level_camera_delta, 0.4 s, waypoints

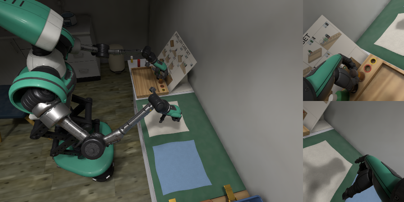R 142 730 499, 1 100 -1, 95 0 33, 72, tips 15 -12 123, 15 105 124, 6 44 75, -10 40 66, -22 39 60. L 108 777 896, 5 100 1, -99 5 12, 19, tips 15 -29 124, 24 -62 125, 6 -63 125, -10 -43 56, -22 -41 51. Base. Camera 863, 4 76 65, 100 -5 0

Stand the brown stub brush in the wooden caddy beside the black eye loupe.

R500500500500500500499t500500500i500500501m500500500r500500500l500500500 L500510500500500500484t501488497i499505499m500507497r500500500l500500500 B500500500
